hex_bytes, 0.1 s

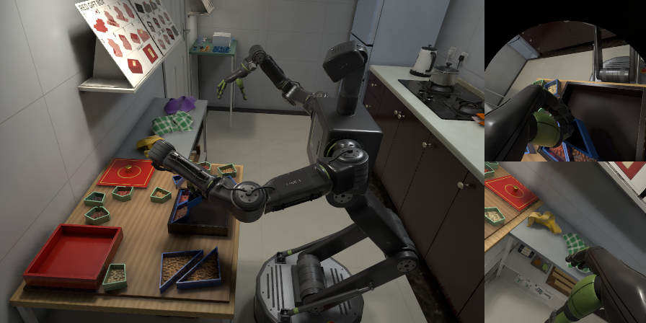R -22 557 1427, 0 100 0, -100 0 4, 96, tips 15 -12 123, 21 106 124, 4 106 125, -13 107 122, -28 104 102. L -122 691 875, 3 100 0, -71 2 -70, 0, tips 14 -40 124, 23 -53 125, 5 -53 125, -10 -43 56, -22 -42 51. Base. Camera 798, 2 54 84, 100 -4 0

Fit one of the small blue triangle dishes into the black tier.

8067FF7FE80080080000080080080080080080080080080080080080080080080080080080A8017FB80FFFF800800800800800800800800800800800800800800800800800800
